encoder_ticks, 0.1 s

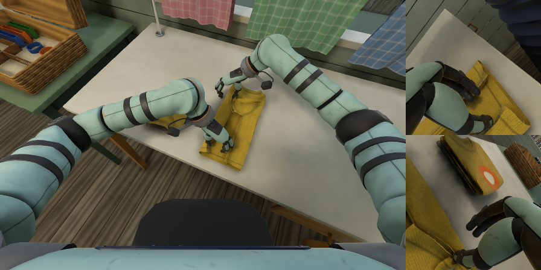R joints 59 37 -41 79 109 -85 -20, 545 -91 882, 0 -1 -100, 12 99 -1, 31, tips 13 18 105, 18 61 105, 3 61 105. L joints 58 28 -57 107 106 -86 -12, 343 -43 876, 0 -1 -100, 41 91 -1, 31, tips 12 -18 104, 18 -62 105, 3 -61 105. Torso joints 243. Base. Head 0 54. Camera 130 0 1349, 47 0 -88, 0 -100 0
2717,2463,1583,2945,3286,1077,1821,31,13,18,105,18,61,105,3,61,105,2710,2369,1402,3265,3256,1071,1913,31,12,-18,104,18,-62,105,3,-61,105,243,0,0,2048,2048,2667

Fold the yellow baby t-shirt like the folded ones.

2729,2473,1583,2964,3281,1078,1857,32,13,17,105,18,62,105,3,62,105,2730,2387,1418,3275,3276,1066,1942,31,12,-17,104,18,-62,105,3,-61,105,243,0,0,2048,2049,2666
